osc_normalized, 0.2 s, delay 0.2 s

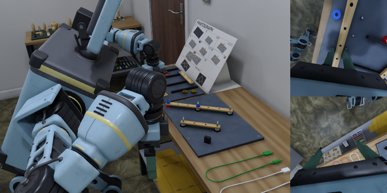R 349 -384 231, 0 -1 -100, 0 100 -1, 110. L 341 465 14, 0 0 -100, 88 47 0, 28. Base. Camera 386 -995 744, -6 88 -48, 100 3 -8

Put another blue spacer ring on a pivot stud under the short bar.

[0.000, 0.000, 0.000, 0.000, 0.000, 0.000, -1.00, -0.016, 0.018, 0.105, -0.001, 0.001, 0.106, 0.49, 0.000, 0.000, 0.000]
